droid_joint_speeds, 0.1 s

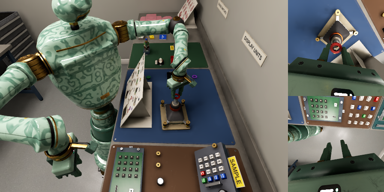R joints 108 47 -97 84 -120 117 117, 517 -299 312, 0 0 -100, 88 -47 0, 30. L joints 101 53 -105 104 121 -96 67, 456 275 196, 0 0 -100, -21 -98 0, 37. Torso joints 417. Base. Camera 837 -256 848, -55 44 -71, 66 75 -5

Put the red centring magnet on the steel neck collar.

[0.00, 0.00, 0.00, 0.01, 0.00, 0.00, 0.01, 0.73, -0.03, 0.03, -0.01, 0.03, -0.05, 0.03, -0.01, 0.72, 0.000, 0.000, 0.000, 0.00]
